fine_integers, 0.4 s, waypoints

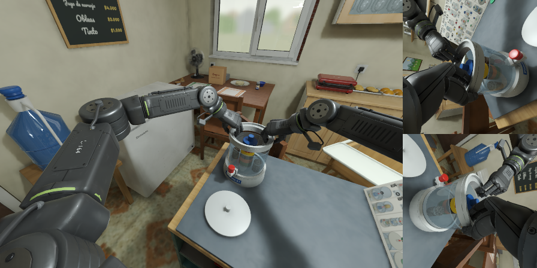R 647 37 207, 42 5 -91, -13 99 0, 13, tips 12 27 104, 20 52 106, 5 52 105, -8 34 48, -18 34 44. L 628 185 205, 41 5 -91, -13 99 -1, 13, tips 13 -27 104, 20 -52 106, 5 -52 105, -8 -34 48, -18 -34 44. Base. Head 30 35. Camera 132 45 557, 70 40 -58, 50 -87 0
64669,3727,20665,-1769,26990,346,1256,1240,2689,10408,1980,5193,10558,512,5217,10512,-806,3424,4790,-1794,3377,4369,62755,18518,20464,-1777,27061,287,1263,1271,-2679,10402,1984,-5175,10551,490,-5228,10497,-811,-3414,4768,-1803,-3396,4363,0,0,0,5202,6181

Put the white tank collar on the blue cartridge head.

64466,3550,20346,-1754,27012,392,0,1366,3992,9978,1844,4273,10258,453,4525,10189,-812,3436,4764,-1766,3381,4369,62511,18337,20243,-1760,27076,333,0,1371,-3880,10002,1844,-4273,10255,478,-4574,10229,-817,-3426,4742,-1803,-3495,4262,6,16,1,5186,6186
